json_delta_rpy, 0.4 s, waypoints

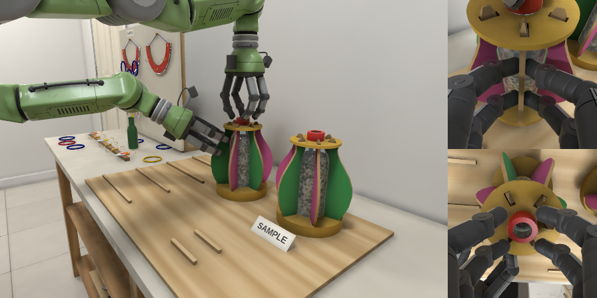R 665 -173 962, 0 0 -100, -8 -100 0, 25, tips 19 -21 146, 18 21 146, -18 20 146, -18 -21 147. L 623 -138 886, 63 -59 -50, -68 -73 0, 0, tips 18 6 145, 18 -8 146, -18 -8 146, -18 6 145. Base. Camera 117 -607 1066, 71 65 -27, 67 -74 1

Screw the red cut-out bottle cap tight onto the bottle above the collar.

{"right": {"position": {"x": -0.1, "y": -0.7, "z": -5.3}, "rotation": {"roll": 0.0, "pitch": 0.0, "yaw": 13.5}, "grip": 0.21, "thumb": {"thumb_x": 0.2, "thumb_y": 0.3, "thumb_z": 0.1}, "index": {"index_x": 0.0, "index_y": -0.2, "index_z": 0.3}, "middle": {"middle_x": 0.0, "middle_y": 0.5, "middle_z": 0.3}, "ring": {"ring_x": 0.0, "ring_y": -0.5, "ring_z": 0.3}}, "left": {"position": {"x": 0.0, "y": 0.4, "z": -0.1}, "thumb": {"thumb_x": -0.1, "thumb_y": -28.0, "thumb_z": -18.9}, "index": {"index_x": 0.0, "index_y": 39.3, "index_z": -28.6}, "middle": {"middle_x": 0.0, "middle_y": 38.9, "middle_z": -27.9}, "ring": {"ring_x": 0.0, "ring_y": -37.0, "ring_z": -26.0}}, "base": {"forward": -0.2, "left": 0.0, "turn_left": 0.0}}
